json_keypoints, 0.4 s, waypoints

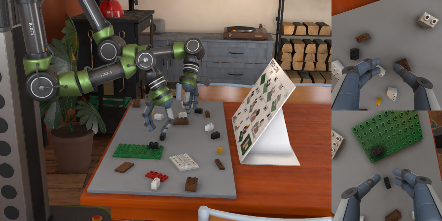R 464 -137 73, -10 2 -100, -92 37 10, 26, tips 0 -22 146, 12 21 147, -12 21 147. L 572 109 67, 4 11 -99, -28 -95 -11, 25, tips 0 22 145, 12 -21 146, -12 -21 146. Base. Camera 604 -1505 610, -8 94 -33, 100 8 0
{"right": {"points": [475.4, -140.4, 192.6, 485.0, -146.0, 71.0, 442.6, -129.0, 75.5], "thumb": [0.0, -22.0, 145.8], "index": [11.5, 21.0, 146.6], "middle": [-11.5, 21.0, 146.6]}, "left": {"points": [567.4, 95.8, 186.1, 565.3, 87.3, 64.3, 578.2, 130.4, 69.5], "thumb": [0.0, 21.7, 145.2], "index": [11.5, -20.6, 146.2], "middle": [-11.5, -20.7, 146.2]}, "base": [0.0, 0.0, 0.000]}

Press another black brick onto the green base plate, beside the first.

{"right": {"points": [490.2, -95.6, 182.7, 499.4, -96.9, 60.8, 453.8, -89.2, 66.2], "thumb": [0.0, -22.1, 146.3], "index": [11.5, 21.3, 146.7], "middle": [-11.5, 21.3, 146.7]}, "left": {"points": [601.8, 190.5, 182.6, 598.5, 182.2, 60.8, 614.4, 224.1, 65.8], "thumb": [0.0, 21.9, 145.3], "index": [11.5, -19.9, 146.1], "middle": [-11.5, -20.0, 146.1]}}
